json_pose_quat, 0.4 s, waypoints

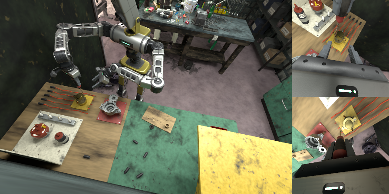R 521 -120 271, 1 7 -100, -10 -99 -7, 29. L 444 -56 225, 52 -59 -62, -75 -66 -1, 54. Base. Camera 835 490 996, -52 -19 -83, -47 88 9
{"right": {"position": [0.521, -0.120, 0.271], "rotation": [0.036, -0.998, 0.049, -0.001], "gripper": 0.029}, "left": {"position": [0.444, -0.056, 0.225], "rotation": [0.178, 0.818, -0.375, 0.398], "gripper": 0.054}, "base": [0.000, 0.000, 0.000]}

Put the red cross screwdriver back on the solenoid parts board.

{"right": {"position": [0.531, -0.102, 0.323], "rotation": [0.263, -0.965, 0.010, 0.019], "gripper": 0.000}, "left": {"position": [0.480, -0.044, 0.313], "rotation": [0.224, 0.762, -0.473, 0.381]}}
